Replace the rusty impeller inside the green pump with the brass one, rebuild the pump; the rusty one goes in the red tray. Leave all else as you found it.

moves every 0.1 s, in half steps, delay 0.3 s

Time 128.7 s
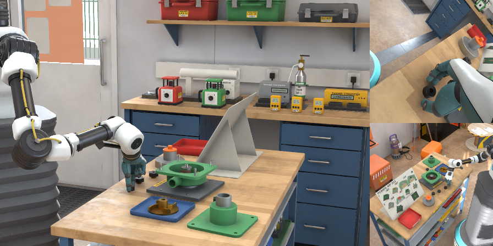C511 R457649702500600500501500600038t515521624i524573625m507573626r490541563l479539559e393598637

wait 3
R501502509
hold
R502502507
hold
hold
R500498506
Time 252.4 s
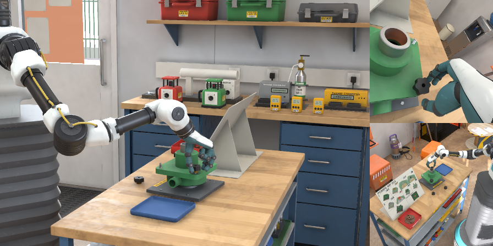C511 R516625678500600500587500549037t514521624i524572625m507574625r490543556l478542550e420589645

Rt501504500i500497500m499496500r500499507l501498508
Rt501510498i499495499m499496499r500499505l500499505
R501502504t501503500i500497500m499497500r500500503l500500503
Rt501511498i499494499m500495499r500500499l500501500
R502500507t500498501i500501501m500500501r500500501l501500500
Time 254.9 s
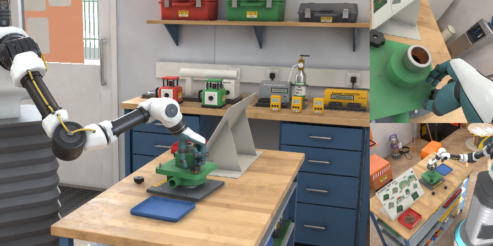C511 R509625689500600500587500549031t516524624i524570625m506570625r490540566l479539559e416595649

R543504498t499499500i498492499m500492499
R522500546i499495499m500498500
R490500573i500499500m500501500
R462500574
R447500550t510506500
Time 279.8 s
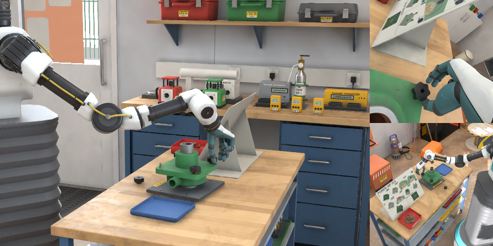C511 R533626713501600499565500576033t509520624i523569625m506569625r490540566l479539560e440585687

R503502453t502504500
R529504445t499500500
R548504459m499496499
R553506480m499490498
R535506495i499492499m499494499
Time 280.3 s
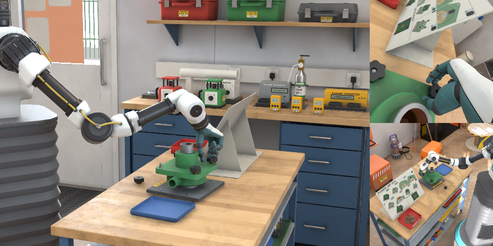C511 R525626713501600500564499576033t516525624i523570625m508577627r490540566l479539560e433593682

Rm500499500
Ri500499500
Ri500501500
Rm500501500
hold
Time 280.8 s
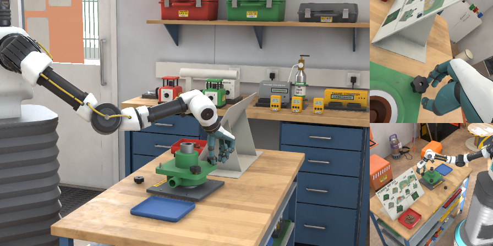C511 R533627708500600500565500576030t515524624i524569625m506568625r490540566l479539560e440585684

R502500507
R499500527
R492500548
R468500557
R443500550t504504500
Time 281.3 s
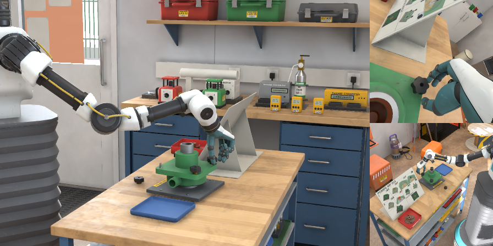C511 R533626709501600500565500576031t515524624i524570625m506570625r490540566l479539560e440585684

R444500523t510509500
R468500487t510513499
R503502453t502504499
R529504445t499500500
R551504456
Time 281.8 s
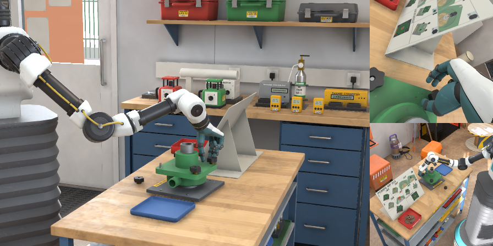C511 R524626717501600500565500576032t515523624i524570625m506570625r490540566l479539560e433593686

R558506478m499491499
R537504515i498492499m499495499
R502500551i499496500m500499500
R461500565i500499500
R437500555i500501500
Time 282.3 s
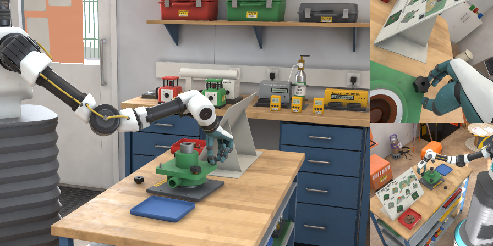C511 R533627708500600500565500576031t515524624i524571625m506570625r490540566l479539560e439586683

R443500525t510507500m500501500
R470500490t511511500
R505502453t503503500
R529504445t499500500
R548504459
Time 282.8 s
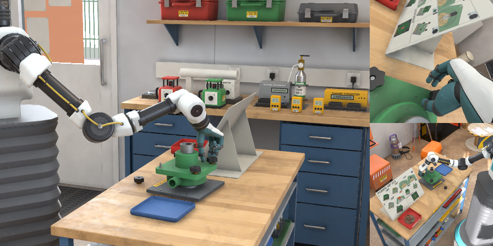C511 R524626717501600500565500576032t515523624i523570625m506570625r490540566l479539560e433593686

R553502480i500499500m498490498
R539502492i498494499m499492498
Ri499495500m500498500
Ri500499500m500501500
hold
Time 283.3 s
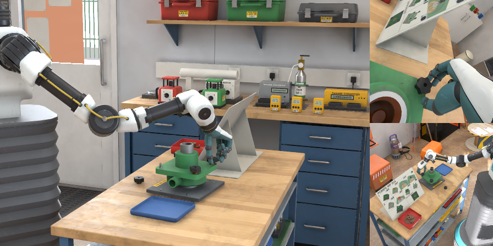C511 R532627709500600500565500576031t515524624i524572625m506570625r490540566l479539560e438587683

hold
hold
R501480503
R499458504t500494500i500506500m500506500
R483432507500498500500
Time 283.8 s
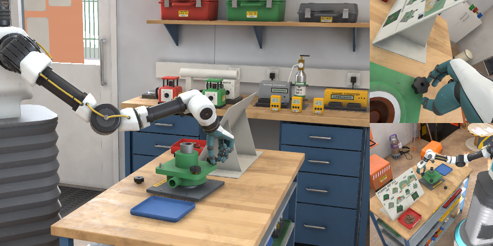C511 R532627709501600500565500576030t515524624i524569625m506570625r490540566l479539560e440586684

R461424510499494502500i500505500
R439426513499490502500
R420440517499488502500t500499500
R406462521499486502500
R401480523500484500500
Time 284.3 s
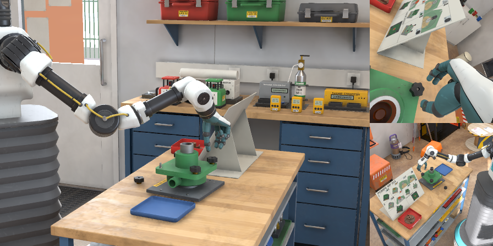C511 R528613710501600500563500578042t515519624i524575625m506576625r490540566l479539560e439586681

R399504523499484502500
R403524524499486502500
R409548524499486502500
R414564523501486503500
R419572521501486503500
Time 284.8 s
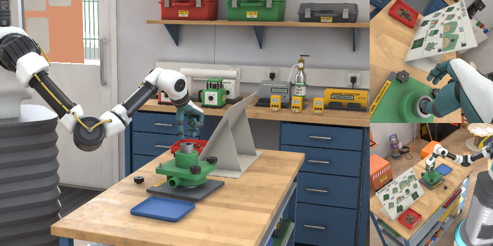C511 R504606714501600499553500585043t515518624i524575625m506576625r490540566l479539560e429594669

R421572520499488502500
R423570520499488502500
R423570520500488500500
R426568519500488500500
R431564517500490500500
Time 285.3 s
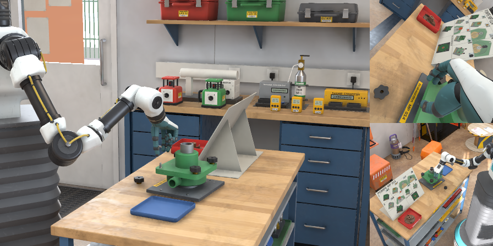C511 R482622718501600500544500590043t515518624i524575625m506576625r490540566l479539560e412604662

R448548516500492500500
R466534514
R484518509
R496508505499498502500
hold
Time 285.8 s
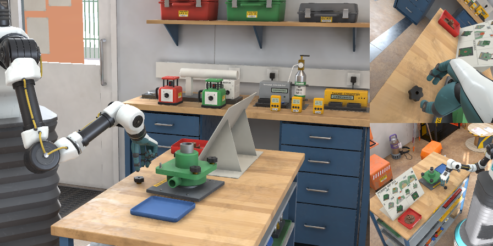C511 R465637721501600500536500593043t515518624i524575625m506576625r490540566l479539560e393612663

hold
hold
R500520506
R501540504
R499548504
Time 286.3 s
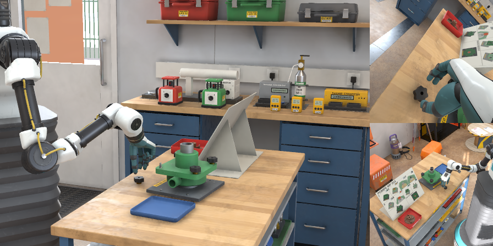C511 R464638721500600500535500594043t515518624i524575625m506576625r490540566l479539560e391612664

R499542502499500497500
R501526504
R501510504
hold
Rt500505500i500495500m500496500
